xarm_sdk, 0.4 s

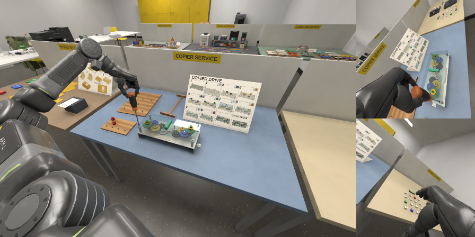R 405 -411 223, 42 2 -91, 91 5 42, 96, tips 15 -12 123, 21 106 124, 4 106 125, -13 107 122, -28 104 102. L 381 557 293, 0 0 -100, -87 50 0, 12, tips 15 -26 124, 16 -61 125, 7 -45 62, -11 -43 56, -22 -42 51. Base. Head 37 38. Camera 78 53 595, 61 47 -64, 60 -80 -2
right.set_servo_cartesian([405.2, -410.7, 222.9, 155.1, 0.1, 92.8])
right.set_gripper_position(850)
right.move_thumb(15.0, -12.1, 123.1)
right.move_index(21.1, 105.7, 124.2)
right.move_middle(4.0, 106.3, 125.3)
right.move_ring(-12.5, 106.7, 121.6)
right.move_little(-28.2, 104.4, 102.2)
left.set_servo_cartesian([380.6, 557.3, 293.1, 179.9, -0.2, -119.8])
left.set_gripper_position(108)
left.move_thumb(15.0, -25.7, 124.0)
left.move_index(15.5, -60.8, 124.8)
left.move_middle(6.8, -45.0, 62.4)
left.move_ring(-10.6, -43.0, 55.8)
left.move_little(-22.4, -42.1, 50.8)
base.move(0.0, 0.0, 0.0)
head.move(37.0, 37.9)

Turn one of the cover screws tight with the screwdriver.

right.set_servo_cartesian([404.6, -410.9, 223.0, 155.1, 0.0, 92.8])
right.move_thumb(14.9, -12.0, 123.1)
right.move_ring(-12.6, 106.7, 121.6)
left.set_servo_cartesian([380.6, 564.3, 292.4, 179.8, -0.1, -76.6])
left.set_gripper_position(0)
left.move_thumb(15.7, -34.1, 122.2)
left.move_index(16.9, -52.4, 122.2)
left.move_middle(6.8, -45.0, 62.3)
left.move_ring(-10.8, -43.1, 55.4)
left.move_little(-22.0, -42.2, 50.9)
base.move(0.1, 0.0, 0.0)
